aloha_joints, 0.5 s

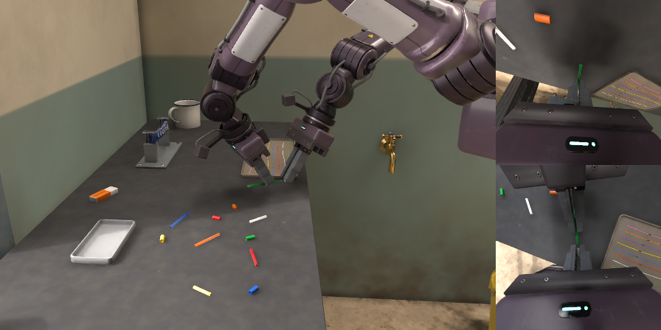R joints 105 -12 -110 86 -41 1 122, 415 259 836, 17 47 -87, 94 -34 0, 6. L joints -38 131 8 102 -32 50 28, 431 308 836, -17 -48 -86, 94 -34 1, 3. Torso joints 613. Camera -220 926 1208, 71 -61 -36, -65 -76 0
[-0.663, 2.278, 0.137, 1.786, -0.562, 0.881, 0.482, 0.03, 1.833, -0.209, -1.924, 1.499, -0.724, 0.015, 2.134, 0.06, 0.613]

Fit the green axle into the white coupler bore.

[-0.661, 2.275, 0.151, 1.811, -0.563, 0.862, 0.502, 0.00, 1.833, -0.210, -1.924, 1.497, -0.724, 0.016, 2.134, 0.00, 0.613]
